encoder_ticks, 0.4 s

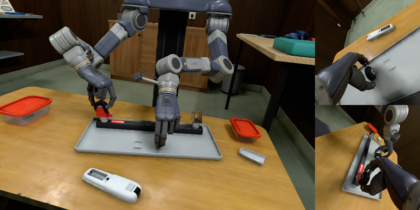R joints 50 55 -46 71 75 -101 -73, 511 -293 597, 2 -1 -100, 19 98 -1, 41, tips 15 17 124, 25 73 126, 6 72 126, -10 43 56, -22 42 51. L joints -11 59 -54 52 15 -71 53, 622 -83 541, 0 0 -100, -100 3 0, 57, tips 15 -11 124, 24 -83 126, 7 -82 125, -10 -40 66, -21 -39 60. Torso joints 255. Base. Camera 1195 -140 901, -91 7 -40, 4 100 8
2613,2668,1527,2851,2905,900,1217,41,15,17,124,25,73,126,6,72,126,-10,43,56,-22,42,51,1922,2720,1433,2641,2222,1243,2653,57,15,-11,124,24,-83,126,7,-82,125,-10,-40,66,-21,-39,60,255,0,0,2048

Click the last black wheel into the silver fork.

2612,2669,1527,2849,2906,900,1216,50,15,12,125,25,79,126,5,79,126,-10,43,56,-22,42,51,1922,2721,1433,2641,2222,1244,2653,28,15,-23,124,23,-73,125,7,-73,124,-10,-40,66,-22,-39,59,255,0,0,2048
